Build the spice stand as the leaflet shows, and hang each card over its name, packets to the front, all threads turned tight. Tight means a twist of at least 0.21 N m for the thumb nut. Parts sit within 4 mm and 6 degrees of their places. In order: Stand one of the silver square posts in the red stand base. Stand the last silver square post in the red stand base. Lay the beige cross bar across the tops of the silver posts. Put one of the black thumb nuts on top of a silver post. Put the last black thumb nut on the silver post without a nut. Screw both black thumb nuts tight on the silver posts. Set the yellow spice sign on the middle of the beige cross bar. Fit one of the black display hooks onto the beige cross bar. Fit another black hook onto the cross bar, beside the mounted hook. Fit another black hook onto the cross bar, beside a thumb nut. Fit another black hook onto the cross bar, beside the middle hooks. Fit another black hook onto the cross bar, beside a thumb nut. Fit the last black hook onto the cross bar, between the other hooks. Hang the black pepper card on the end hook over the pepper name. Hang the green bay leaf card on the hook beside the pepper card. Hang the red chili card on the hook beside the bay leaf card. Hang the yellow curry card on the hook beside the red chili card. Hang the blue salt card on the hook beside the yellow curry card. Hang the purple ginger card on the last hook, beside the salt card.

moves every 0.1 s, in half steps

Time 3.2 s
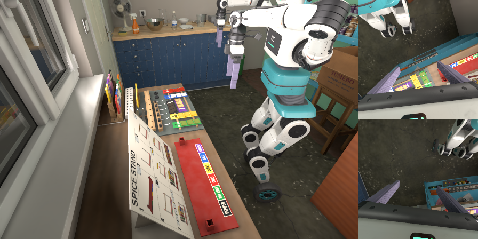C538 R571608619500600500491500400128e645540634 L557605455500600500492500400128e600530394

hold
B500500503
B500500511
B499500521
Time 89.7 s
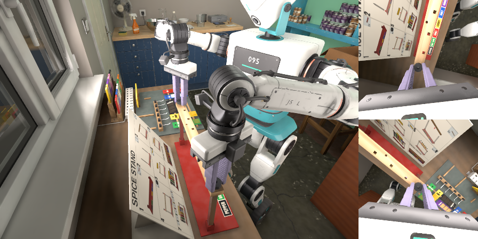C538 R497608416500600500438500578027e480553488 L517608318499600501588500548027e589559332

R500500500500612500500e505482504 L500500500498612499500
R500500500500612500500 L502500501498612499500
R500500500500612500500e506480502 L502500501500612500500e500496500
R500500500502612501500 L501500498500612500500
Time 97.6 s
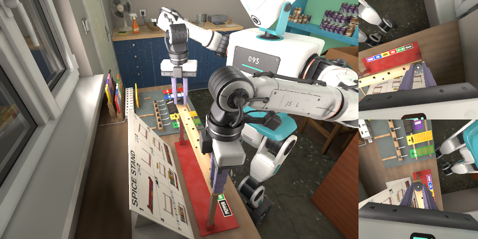C538 R497608415501600500597499475027e485540490 L518608318500600501494501400027e589560332

R499500502502600501500 L501500498498616499500
R499500502502600501500e512476501 L501500498498618499500e498496501
R499500502502600501500 L501500498498618499500
R499500502502600501500 L501500498498618499500
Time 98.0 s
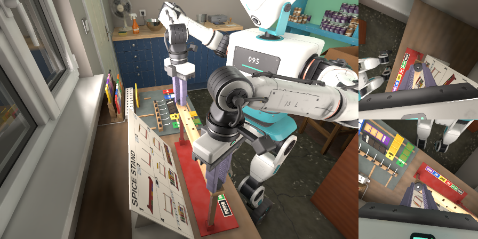C538 R497608415501600499554499416027e487536490 L518608318500600500420501441027e589560332

R499500502502600501500e515474500 L499500498498618499500
R501500502502600501500 L499500498500618500500
R501500502500602500504 L500500500500618500500e504496499
R499500502500602500504e519472499 L500500500500620500500
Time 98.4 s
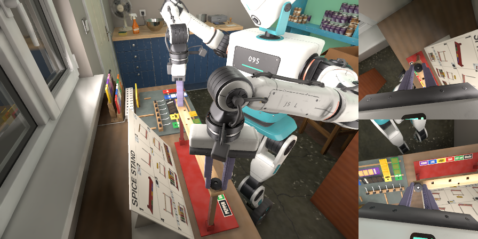C538 R497608415500600500482500402030e490531490 L517608317500600500403500523029e589560332

R498500501500602500500 L499500502500620500504
R499500502500594500500 L501500502501612498504
R500500500500560500504 L501500502499570498500
R500500500500524500504 L500500500498526499504
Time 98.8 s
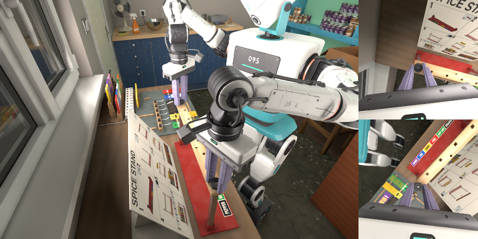C538 R497608416500600499428500430029e493526490 L517608317500600500443500582028e589560332

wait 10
R502500499
hold
hold
R502500499500500500510 L500500500500502500510
R502500499500500500509
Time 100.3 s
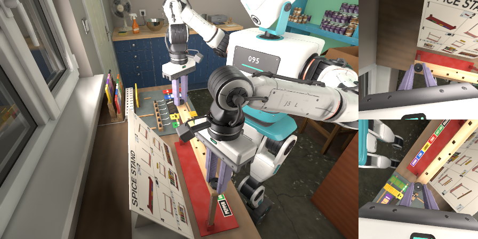C538 R497608416500600499427500432029e493526490 L517608317500600499445501584028e589560332

hold
hold
R500500500 L500500500500500500500
hold
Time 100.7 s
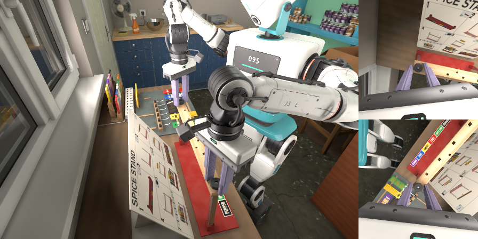C538 R497608415500600499427500432038e493526490 L517608317500600499445500584038e589560332

R498484501 L504486499500500500497
R496458505e514484510 L511460497
R481436523500502500493 L534436491500500500493
R454430551498504501500 L567426484e555456485
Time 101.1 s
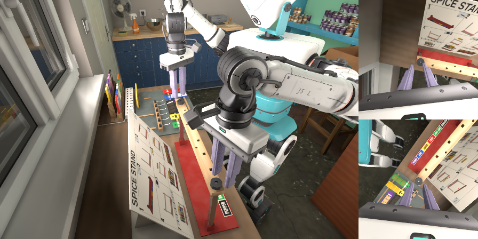C538 R494598419500600499426499433031e495524493 L523598316500600499446500584031e591557331

R432446574494508498493 L596438480500500500493e591452475
R421474589494510498500 L614462480e611472470
R417500597494510498500e479556598 L624482482e621488473
R417516598494510498500 L627492487e620496481
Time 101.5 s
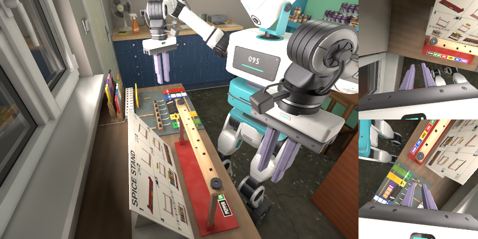C538 R477594438502600493422497438024e493531513 L548590312499600499446501584024e614550326

R419526599494512498500 L622490496
R421532598494512498500e495572580 L614482502
R424538596494512498497e499576573 L594480505
R423544598494514498497e509570567 L563484506e550502506
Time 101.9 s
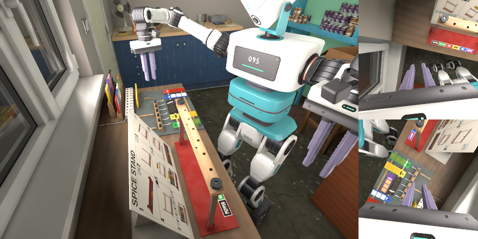C538 R462600457503599488417495445024e492546532 L568587312499600499446500584024e636553324

R425546597492514498500e514562558 L534490504e527494506
R428550596493514496500e514564550 L514494502
R432554595493514496500 L504500501
R434556595493514496500
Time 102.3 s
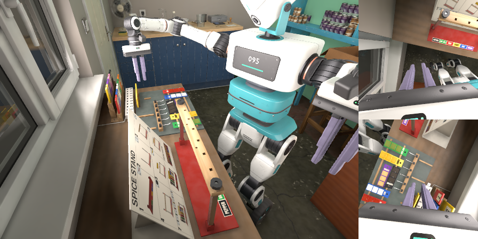C538 R444612481505598480411495455021e495560543 L573586313500600499446501584024e640552325

R439558595491516495500
R441562595491516495500
R445566594491516495500
R449570594489518495500
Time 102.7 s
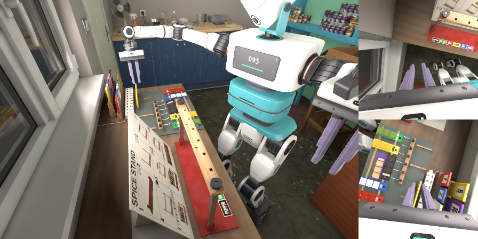C538 R434624499507596473406497465021e497567548 L573586313500600499446501584024e640552325

R456572591490520493500
R463574589490518493500
R473568569491514495500
R484556541497510497500
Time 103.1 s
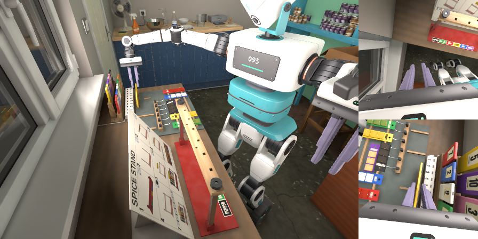C538 R425641519508593463402500479021e495570545 L573586313500600499446501584024e640552325

R491536516
hold
R500502500
hold
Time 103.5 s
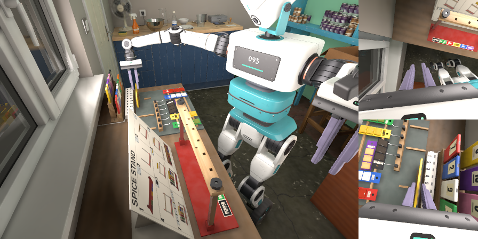C538 R425644520508593464402500479021e494571544 L573586313500600499446501584024e640552325

hold
R500520500
R499538502498502499500
R501542502
